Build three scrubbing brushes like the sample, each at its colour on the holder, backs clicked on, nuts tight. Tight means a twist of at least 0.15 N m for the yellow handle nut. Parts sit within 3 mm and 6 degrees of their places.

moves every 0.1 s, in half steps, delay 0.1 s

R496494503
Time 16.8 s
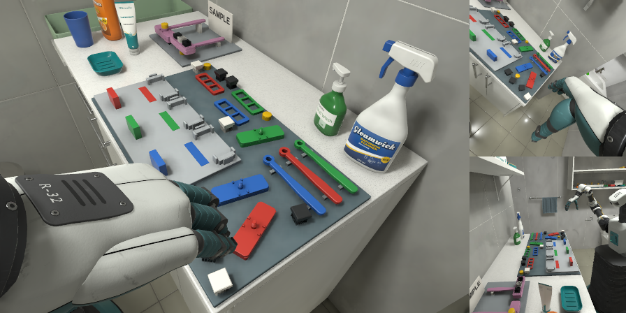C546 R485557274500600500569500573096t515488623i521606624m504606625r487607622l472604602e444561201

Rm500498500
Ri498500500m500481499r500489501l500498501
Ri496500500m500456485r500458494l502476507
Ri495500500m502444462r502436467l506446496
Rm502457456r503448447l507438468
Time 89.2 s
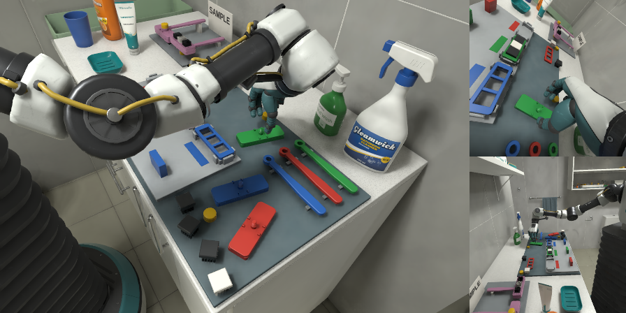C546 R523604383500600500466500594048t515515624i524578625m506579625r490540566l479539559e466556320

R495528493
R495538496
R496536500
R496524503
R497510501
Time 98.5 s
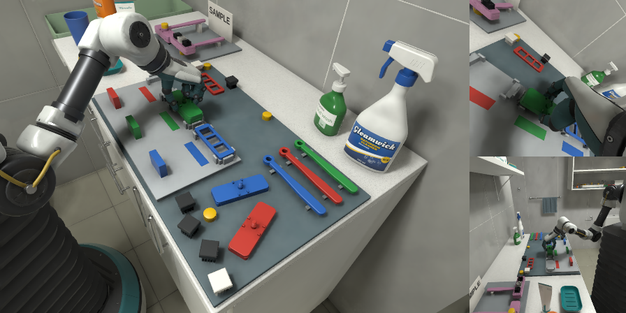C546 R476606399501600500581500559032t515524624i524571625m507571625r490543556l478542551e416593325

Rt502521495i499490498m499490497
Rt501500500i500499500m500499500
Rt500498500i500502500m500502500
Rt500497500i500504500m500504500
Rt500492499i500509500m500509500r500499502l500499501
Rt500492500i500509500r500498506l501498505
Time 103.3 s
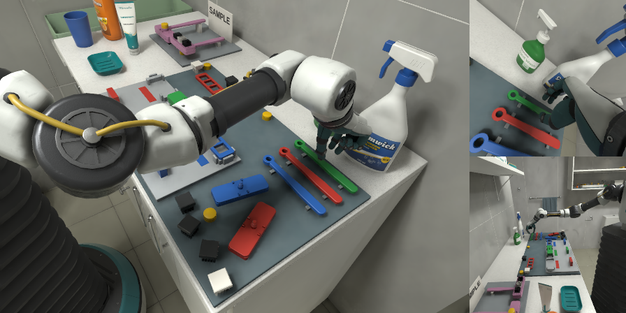C546 R556604359500600500582500557026t515526624i524567625m506567625r490540566l479539560e465554306

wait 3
R496494500
hold
hold
R496496498
hold
hold
R496502498
R495512496498502499500
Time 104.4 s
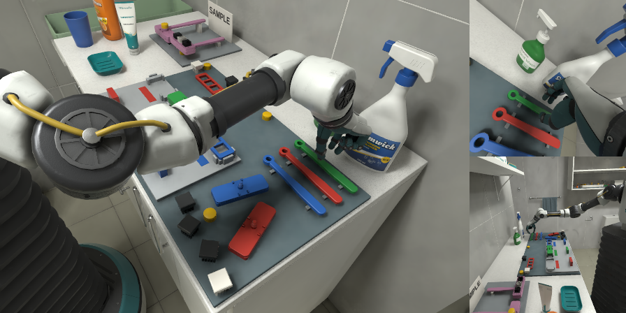C546 R556604359500600500582500557026t515526624i524567625m506567625r490540566l479539560e465554305

R495530496
R495540497
R496536500
R497524501
R497510501
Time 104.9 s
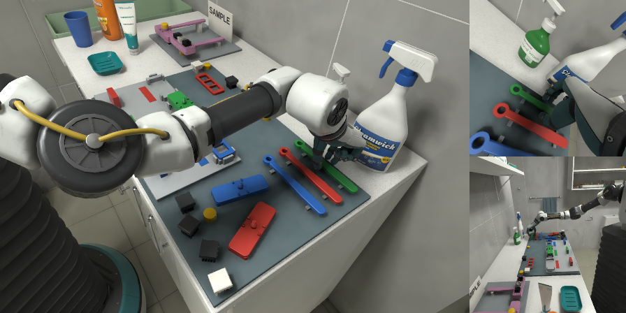C546 R556612358500600500583500556026t515526624i524567625m506567625r490540566l479539560e464557308

R496500500
hold
hold
hold
Rt500506500i500495500m500495500
hold
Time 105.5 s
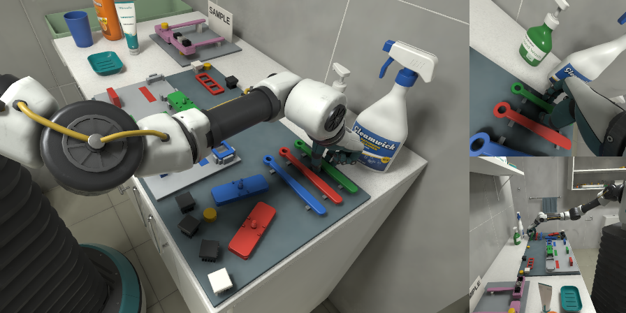C546 R556614358500600500583500556026t515526624i524567625m506567625r490540566l479539560e463558309

Ri500495500m500495500
Rt500504500i500495500m500495500
Rt500502500i500495500m500497500
Rt500499500i500494500m500500499
Rt501505499i499498499m500498499
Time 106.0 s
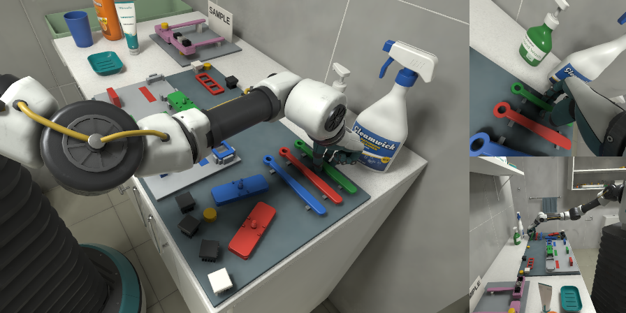C546 R556614358500600500583500556015t515531625i524561626m506561626r490540566l479539560e463558309

Rt502514496i498496498m500494498r500500497l500500498
Rt503523492i498492496m499490496
Rt502522491i498490496m499490495r500500497l501500497
Rt502521492i498489496m499489495r500500497l501501497
Rr500500497
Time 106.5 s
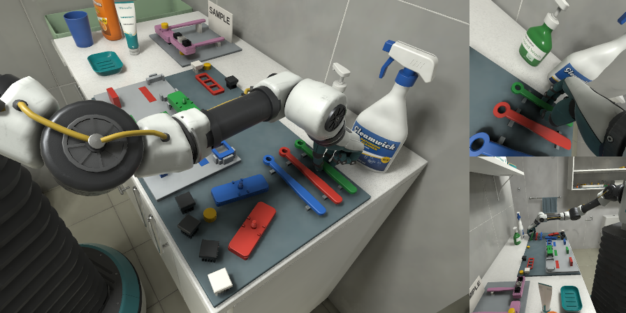C546 R556614358500600500583500556012t515534624i524560625m506561625r490540564l479539558e463558309

Rr500500497l500500498
Rr500500497l500500498
hold
Rr500501497l500501498
hold
R496494500
R490488506501504498500t501520493r499501498l500501498
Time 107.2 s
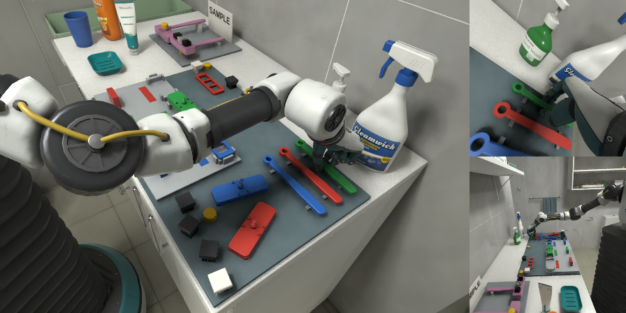C546 R556614358500600500583500556012t515533624i523560625m506560625r490541558l479540553e463558309

R481476515501510498500
R464456532500520500500
R450436547500530500500
R432422565500538500500
R421418575500544500500
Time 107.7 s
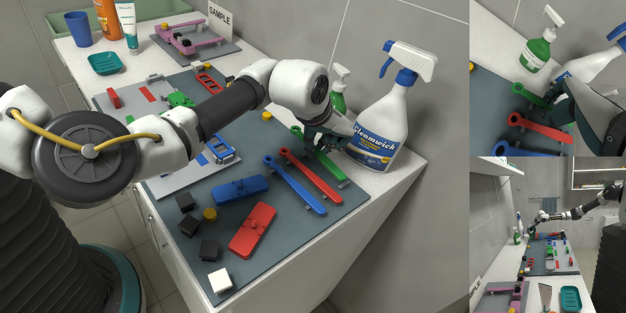C546 R550606364500600500590500544012t515533624i523560625m506561625r490542556l478541551e462559305

R417422582500548500500
R417434582499550502500
R416456584499550502500
R418476585499550502500
R416488586499550502500
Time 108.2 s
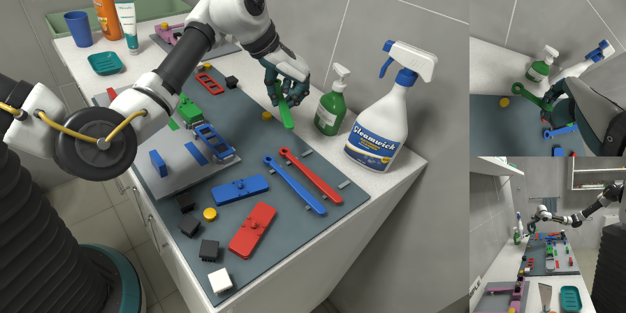C546 R530589384501600500600499504012t515533624i523560625m506561625r490542556l478541551e454570326

R415494583499548502500
R415498583499548502500
R415496583500548500500
R416496581498548499500
R417500577498548499500
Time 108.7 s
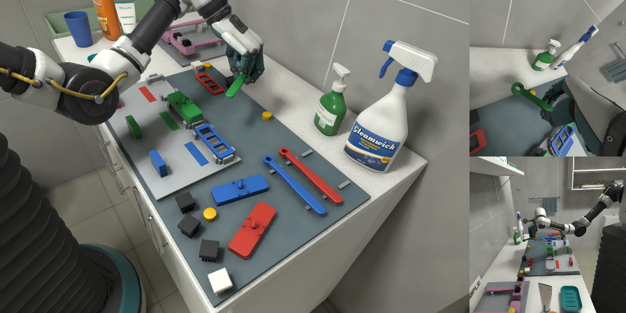C546 R509588405500600500592500460012t515533624i523560625m506561625r490542556l478541551e436572360

R424512572500544500500
R437524560500536500500
R456526541500526500500
R470522525502516501500
R484512510502508501500
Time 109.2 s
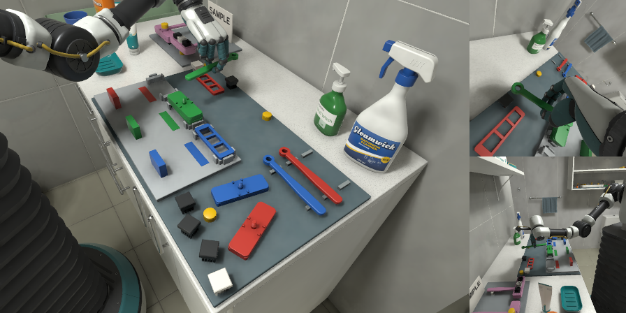C546 R492593422500600499572499431012t515533624i523560625m506561625r490542556l478541551e425563378

Rt500520493i499490497m500489495r500501500
hold
hold
hold
R498496499
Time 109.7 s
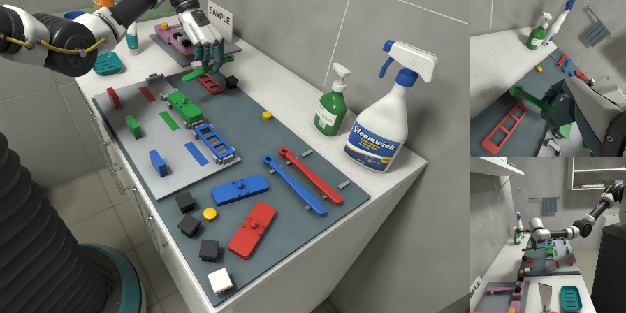C546 R490595424500600500570500428012t513533624i524559625m507561625r490542556l478541551e424562379

hold
R499496497t502521493i499492497
hold
R498496499
hold
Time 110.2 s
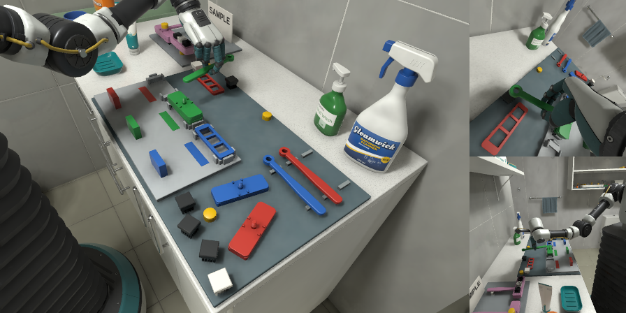C546 R491595424500600500570500428012t513533624i524559625m507561625r490543556l478541551e425562379

hold
Rt503521492m499488495 B498502499
B491507495
B481514490
B471521486
B463527482
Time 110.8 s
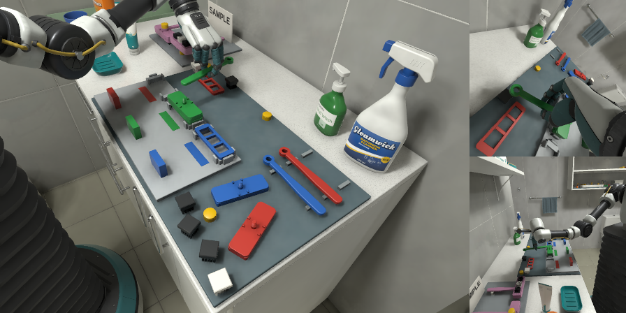C546 R489596421499600500569500427012t514533624i524559625m507561625r490543556l478541551e421562376

B459531479
B457533478
B459531479
B463528481
Rt504521493m498487494 B470523484
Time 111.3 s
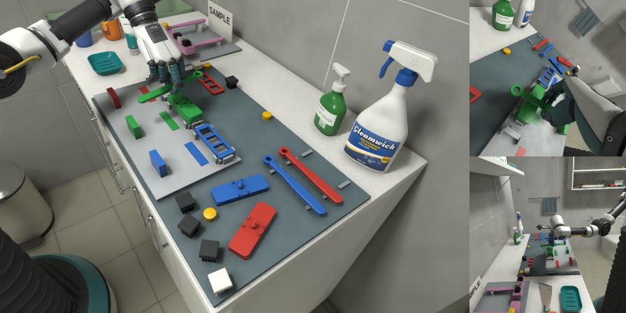C546 R468594398500600500563500422012t514533624i524559625m507561625r490543556l478541551e399562360

B479516489
B489508494
hold
Rt502521492m500489495
hold
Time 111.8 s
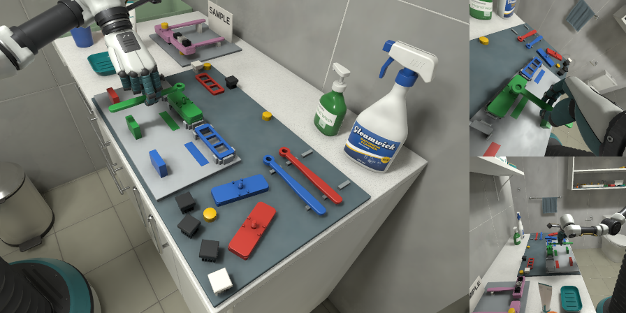C546 R459594388500600500560500420012t516533624i524559625m505560625r490543556l478541551e389562353

hold
hold
hold
hold
hold
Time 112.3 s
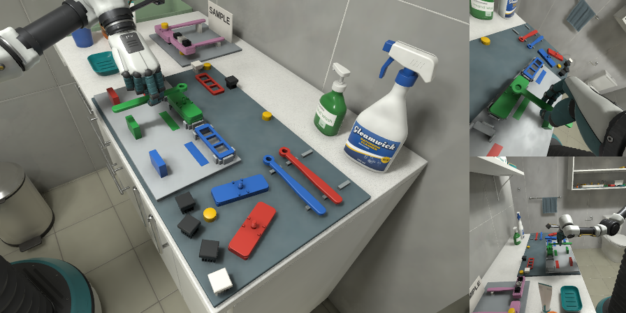C546 R459595388500600500560500420012t516533624i524559625m506560625r490543556l478541551e388562353

hold
hold
R499502497
R501506494500502500500
R498510495t501521493
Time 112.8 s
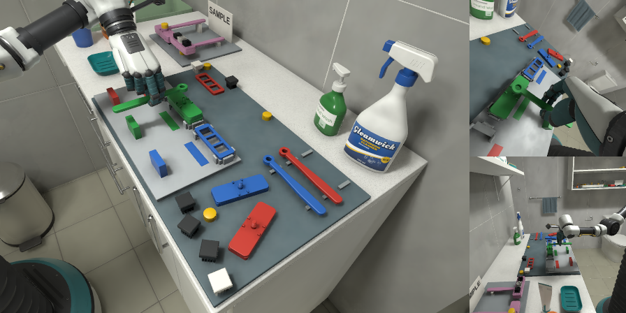C546 R460595388500600500560500420012t516533624i524559625m506560625r490543556l478541551e389562353

R499510497
hold
hold
R496496500
hold
hold
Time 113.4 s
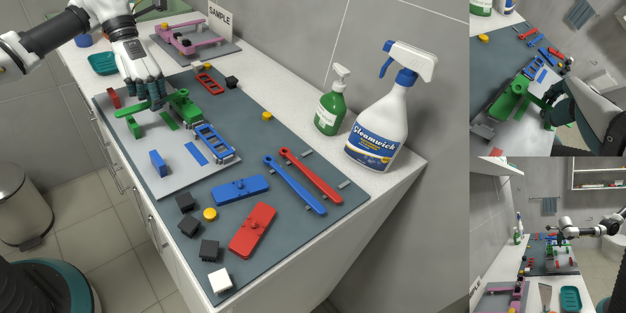C546 R460598388500600500560500420012t515533624i524559625m506560625r490543556l478541551e389562352

hold
R497500501
R497508501
R497518501
R496524500t500521492
R496522498
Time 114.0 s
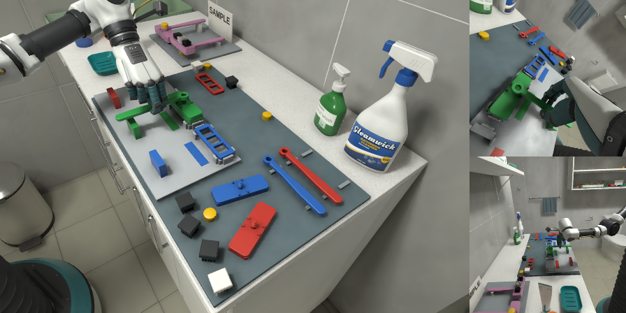C546 R460601388500600500560500420012t515533624i524559625m506560625r490543556l478541551e389563352

R496514498
hold
hold
hold
hold
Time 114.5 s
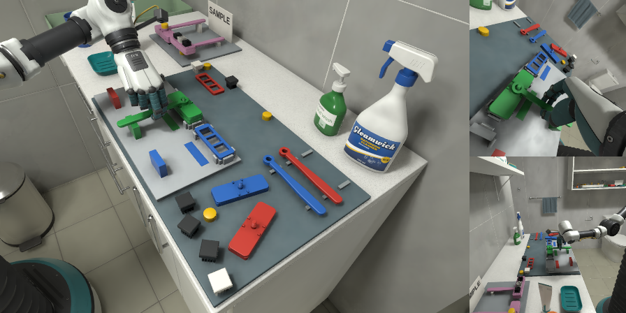C546 R460604388500600500560500420012t515533624i524559625m506560625r490543556l478541551e388563352

Rt501516495i499493498m500491496
Rt500505499i499498500m500497499
Rt500499500i500501500m500501500
Rt500497500i500503500m500503500
Rt500495500i500505500m500505500
Rt500494500i500507500m500507500r500500503l500500503
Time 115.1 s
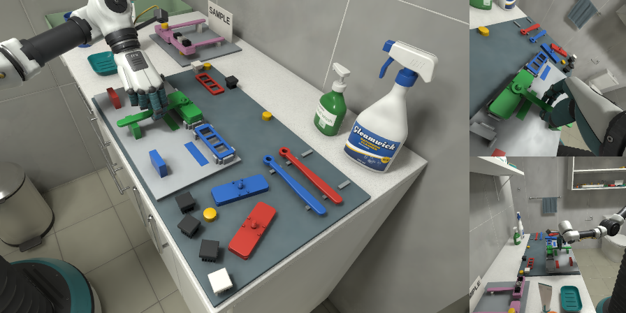C546 R460604388500600500560500420017t515530625i524562626m506562625r490543556l478541551e388563352

Rt500496500i500505500m500504500r500499504l500499503
Rr500498507l501498506
Rr500499504
Rt500501500r500501504l500500503
Ri499500500r500500502l500500502
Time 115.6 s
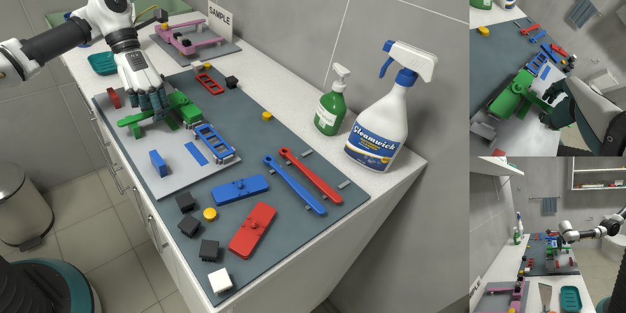C546 R460604388500600500560500420027t515526625i524567626m506567625r490541563l479539557e388563352

Rr500500502l500500502
hold
Rr500499501
Rr500499501
hold
R498494499r500500501
R497484501
R497472501
R496464500
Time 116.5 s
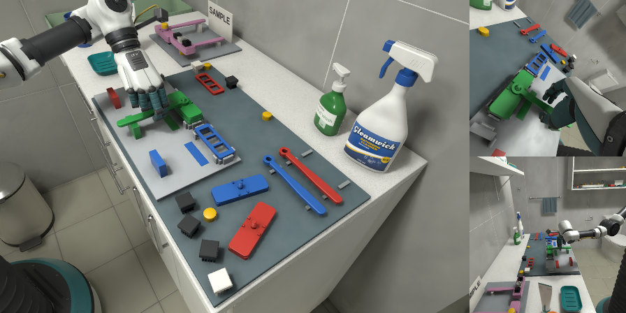C546 R460603388500600500560500420026t515527625i523568626m506567625r490540566l478540559e388563352

R496464498
R496476498
R498488499
hold
hold
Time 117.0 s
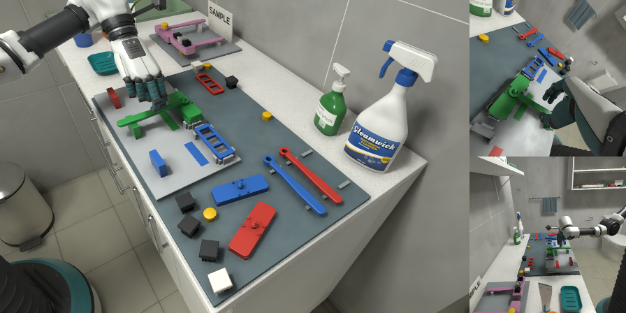C546 R460597388500600500560500420026t515527625i523568626m506567625r490540566l478540559e389562352

Rt500499500i500502500
Rt500491501i499511502m499492494
Rt500477502i496525502m499481478
Rt500467500i496532499m499479462
Rt500470497i494526496m499487460
Rm501494472
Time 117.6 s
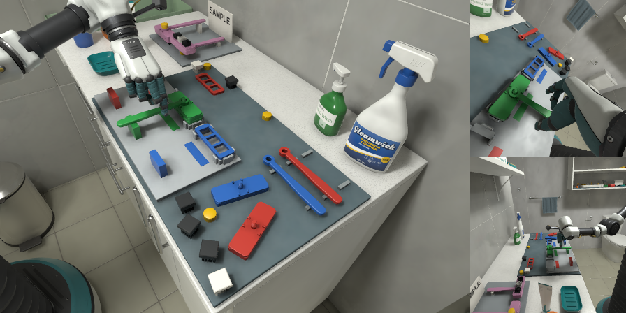C546 R460597388500600500560500420055t515501626i520596627m505546596r490540566l478540559e389562352

Ri496506498m501498490
Rm501499494
Rm500500497
hold
R500496496502496501500t500515501i499489501
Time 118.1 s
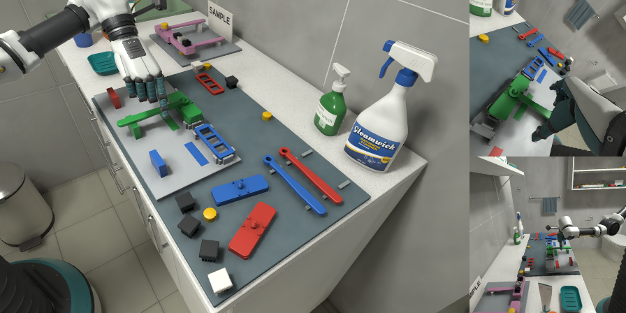C546 R460597388500600500560500420071t515488623i516606624m506544575r490540566l478540559e389562352

R504496487502490501500i499483500
R514498471500476500500t501514499i500484497
R523498453501460498500t500509493i500486487
R534496436501446498500t501511487i501488484
R539496425500436500500t501510485i501494489
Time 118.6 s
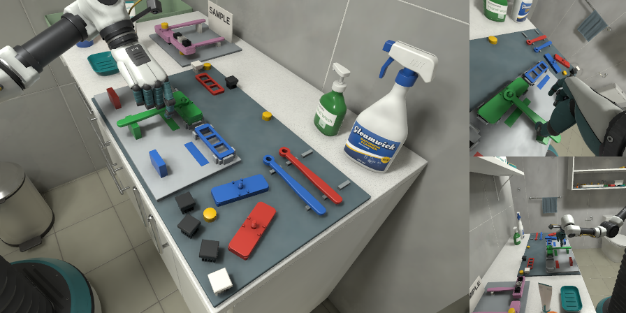C546 R464598381499600501575501434041t515507621i515582617m506544574r490540566l478540559e389569346

R542496420500432500500t500504491i501498494
R542496418501430498500i500501500
R540496424501432498500t499503499i500497499m500500499r500500499
R536498431500438500500t500502497i500499499m501500500r500499500
R526502446500450500500t500504500i500496499m500500499r500500499
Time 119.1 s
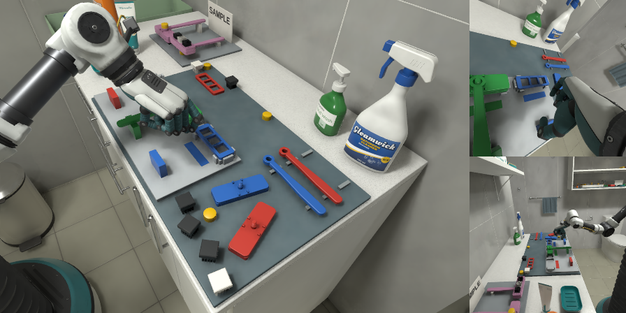C546 R475598361500600500599501489030t515515609i516577609m506544574r490540566l478540559e396580316

R515508465501468498500t501509497i501492497m500500497r500500497l501500498
R506510483501482498500t500500499i500501500m500500501r500501500l501500500
Rm500500501r500500501
R498500499t500495500
hold
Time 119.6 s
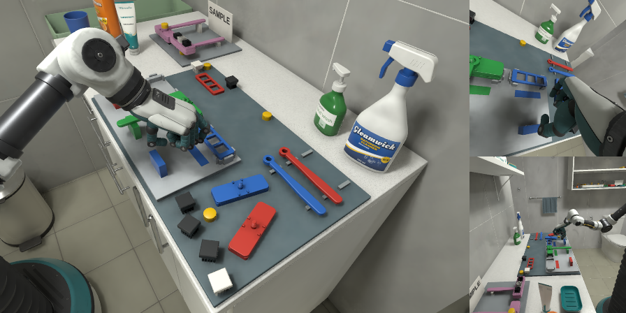C546 R479600354500600500599500511027t516518607i516576608m506544574r490540566l479539559e401579297

hold
B500500501
R498496499 B503496508
B509488521
B516480537
B521474550
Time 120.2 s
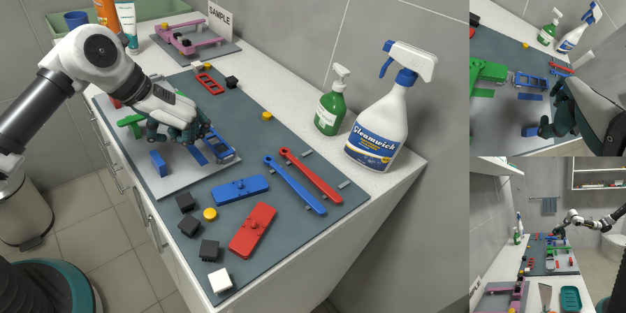C546 R479599359501600501599499513029t516517607i516577608m506544574r490540566l479539559e404579300

B525468559
B529465566
B531463571
B530464569
B528466565
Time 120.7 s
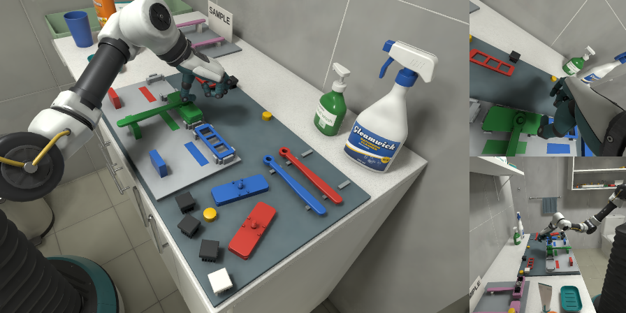C546 R490600399500600501593500536029t516517607i516577608m506544574r490540566l479539559e429579325

B526470559
B521476548
R495494497500500500500 B515482536
B508489521
hold
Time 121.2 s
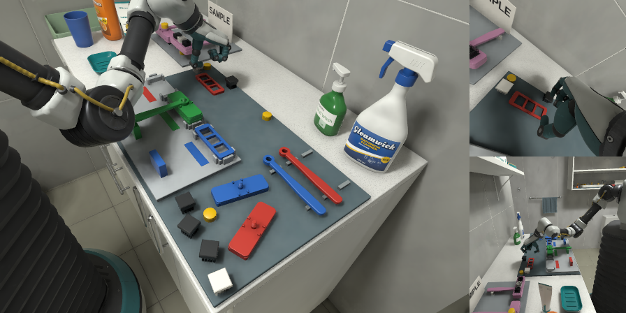C546 R490600437500600500584500554029t516517607i516577608m506544574r490540566l479539559e445579351

hold
hold
hold
hold
hold
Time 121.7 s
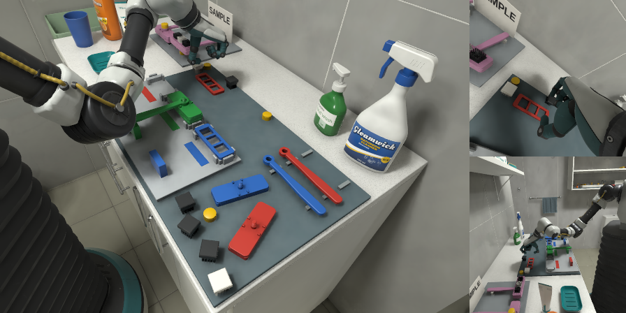C546 R489599438500600500584500555029t516517607i516577608m506544574r490540566l479539559e446579352

hold
hold
hold
hold
R496504500
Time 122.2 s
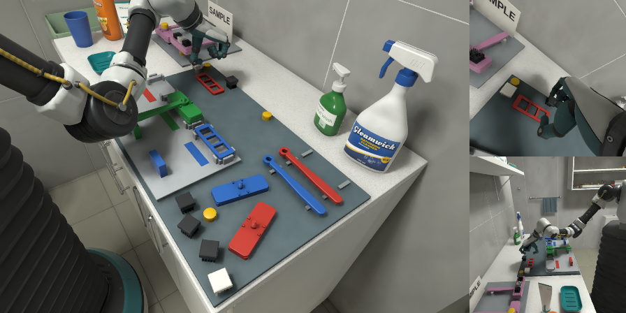C546 R489600439500600500584500555029t516517607i516577608m506544574r490540566l479539559e446579353

R494516504
R495530502
R496540500
R496534498
R498522499
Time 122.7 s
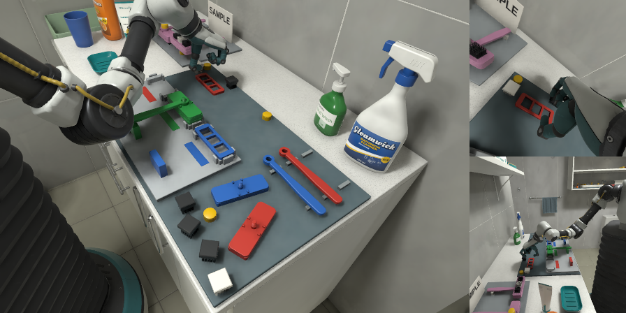C546 R489606439500600500584500555029t516517607i516577608m506544574r490540566l479539559e444581352

R498508499501500498500
hold
hold
hold
hold
R496506503
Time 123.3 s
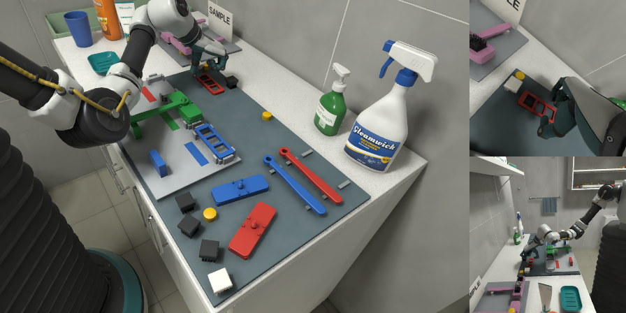C546 R489609439500600500584500555029t516517607i516577608m506544574r490540566l479539559e442582351

R497516505
R498530504
R498540499
R496536498
R498524499
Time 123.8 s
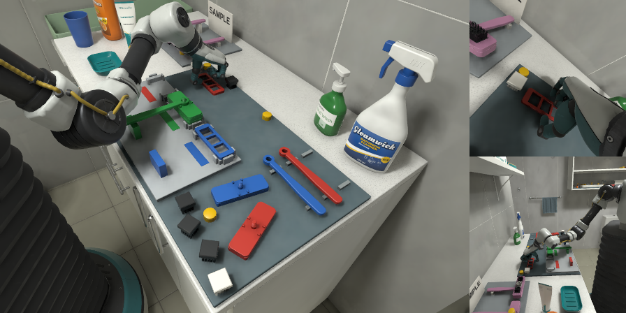C546 R489617440500600500584500555029t516517607i516577608m506544574r490540566l479539559e440583352

R498510499
hold
hold
Rt501505500i501495500
hold
hold
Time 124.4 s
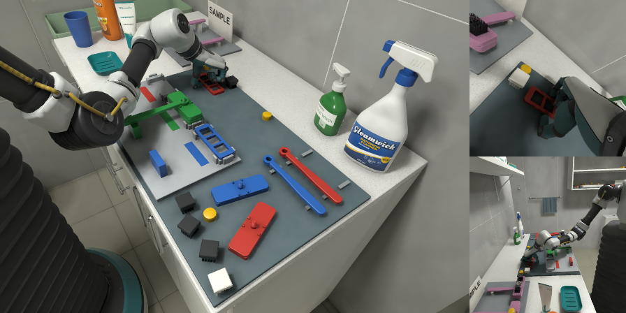C546 R489619440500600500584500555028t516517607i516577607m506544574r490540566l479539559e439583352

Rt500503500i500495500
Ri500495500
Rt500499500i500499500
Rt500502499i501497499m500500498r500500498l500500499
Rt500505498i501494498m500500497r500500497l500500497
Rt500507498m500500497
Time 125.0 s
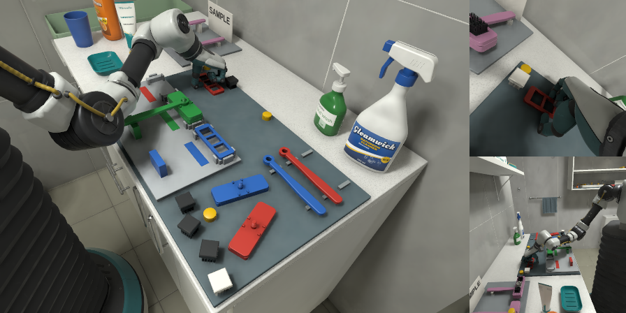C546 R489619440500600500584500555022t517521607i517572607m506544573r490540565l479540559e439583352

Rt501508498i501492498m500500497r500500497
Rm500500497r500500497l501501498
Rm500500497l501501498
Rm500500497r500500497l500501498
Rm500500497l500500498
Rm500500497r500501497l500500498
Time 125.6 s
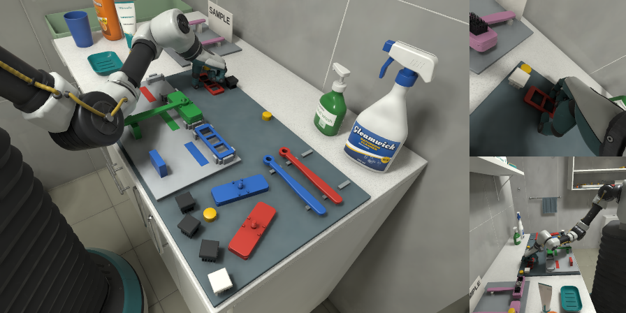C546 R489619440500600500584500555021t517522606i517571607m506544568r490540560l479541555e439583351

R498496499
R498484499m500500497l500501498
R493470496
R478452491m500501498r499501499
R453448482
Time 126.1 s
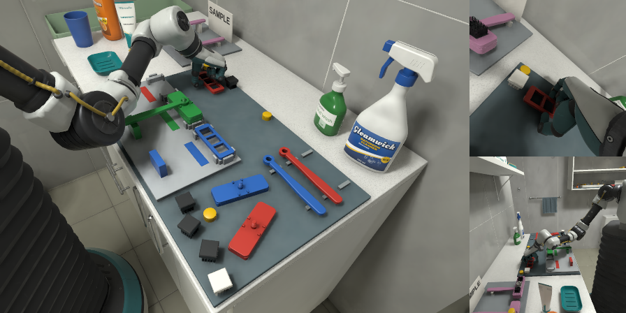C546 R488617440500600500584500555021t517522606i517571607m506544564r490541557l478541552e440583351

R422460468500498500500
R396478458r500501499
R389492454497498501500
R395496460
R421498470
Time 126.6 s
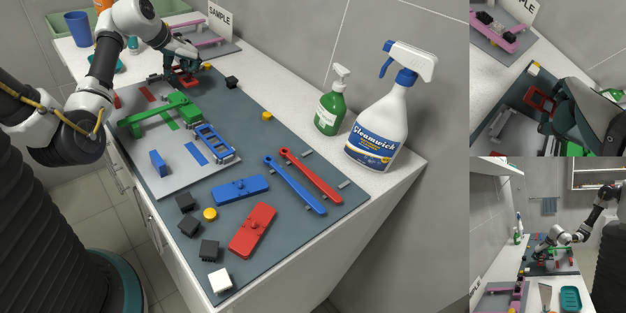C546 R468609432500600500583500556021t517522607i517571607m506545563r490542556l478542551e429590345

R450498480
R476498490
hold
hold
hold
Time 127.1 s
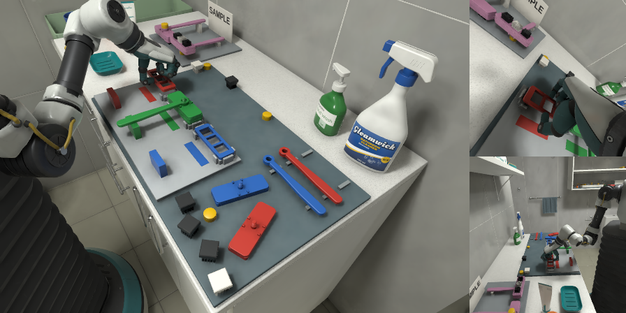C546 R457609427500600500583500556021t517522607i517571607m506545563r490542556l478541551e418593342

hold
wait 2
R497498501
R496500503
hold
hold
